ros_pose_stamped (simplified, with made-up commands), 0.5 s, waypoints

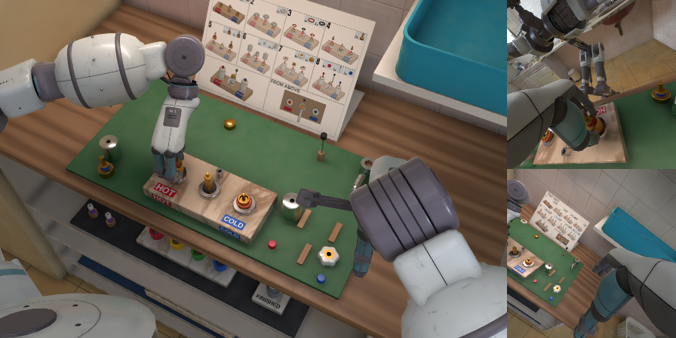R 627 -80 364, 0 0 -100, 90 44 0, 119, tips 21 -14 152, 30 130 154, 6 130 155. L 568 400 82, 0 -1 -100, 78 62 0, 31, tips 20 -31 153, 33 -83 154, 8 -81 154. Base. Camera 237 -276 1043, 38 46 -80, 76 -65 -1
right_pose: {position: {x: 0.6273, y: -0.0795, z: 0.3641}, orientation: {x: -0.529, y: -0.849, z: -0.001, w: 0.001}}
right_gripper: {position: 0.1190}
right_thumb: {thumb_x: 0.0213, thumb_y: -0.0136, thumb_z: 0.1519}
right_index: {index_x: 0.0299, index_y: 0.1296, index_z: 0.1536}
right_middle: {middle_x: 0.0058, middle_y: 0.1303, middle_z: 0.1545}
left_pose: {position: {x: 0.5685, y: 0.3996, z: 0.0823}, orientation: {x: 0.435, y: 0.900, z: -0.004, w: 0.004}}
left_gripper: {position: 0.0306}
left_thumb: {thumb_x: 0.0195, thumb_y: -0.0307, thumb_z: 0.1529}
left_index: {index_x: 0.0332, index_y: -0.0829, index_z: 0.1539}
left_middle: {middle_x: 0.0078, middle_y: -0.0806, middle_z: 0.1536}
base: {forward: 0.0000, left: 0.0000, turn_left: 0.000}

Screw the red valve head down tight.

right_pose: {position: {x: 0.6272, y: -0.0791, z: 0.3646}, orientation: {x: -0.529, y: -0.849, z: -0.001, w: 0.001}}
left_pose: {position: {x: 0.5677, y: 0.4014, z: 0.0825}, orientation: {x: 0.142, y: 0.990, z: -0.002, w: 0.001}}
left_gripper: {position: 0.0442}
left_thumb: {thumb_x: 0.0212, thumb_y: -0.0249, thumb_z: 0.1529}
left_index: {index_x: 0.0333, index_y: -0.0904, index_z: 0.1540}
left_middle: {middle_x: 0.0083, middle_y: -0.0888, middle_z: 0.1538}
base: {forward: 0.0001, left: 0.0000, turn_left: 0.000}
